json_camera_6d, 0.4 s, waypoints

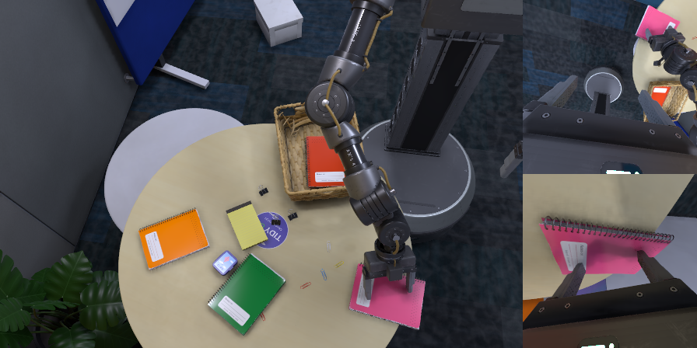R 318 291 1086, 13 85 52, 99 -16 2, 94. L 518 1 807, 6 47 88, -98 -13 14, 110. Camera 1879, -6 -47 -88
{"right": {"position": [0.318, 0.291, 1.086], "rotation": [-0.099, -0.508, 0.855, 0.986, -0.165, 0.017], "gripper": 0.094}, "left": {"position": [0.518, 0.001, 0.807], "rotation": [-0.175, 0.873, -0.455, -0.982, -0.125, 0.138], "gripper": 0.110}}

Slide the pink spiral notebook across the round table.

{"right": {"position": [0.324, 0.286, 1.096], "rotation": [-0.086, -0.519, 0.850, 0.989, -0.150, 0.008], "gripper": 0.094}, "left": {"position": [0.518, 0.003, 0.807], "rotation": [-0.175, 0.874, -0.453, -0.982, -0.125, 0.138], "gripper": 0.110}}
